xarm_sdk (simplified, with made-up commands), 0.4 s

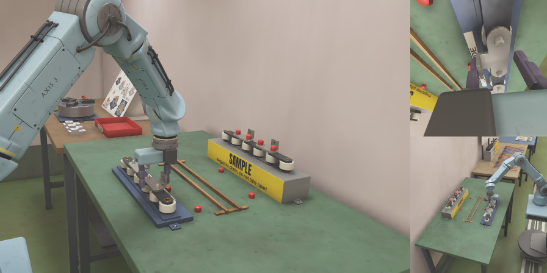R 528 223 64, 0 -1 -100, -100 2 0, 57. Base. Camera 138 -622 454, 50 82 -28, 86 -50 5
arm.set_servo_cartesian([528.2, 223.2, 63.9, 179.8, -0.7, -91.3])
arm.set_gripper_position(667)
base.move(0.0, 0.0, 0.0)

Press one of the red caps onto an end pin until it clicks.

arm.set_servo_cartesian([531.2, 223.2, 68.3, 179.8, -0.5, -91.3])
arm.set_gripper_position(661)
base.move(0.0, 0.1, 0.0)
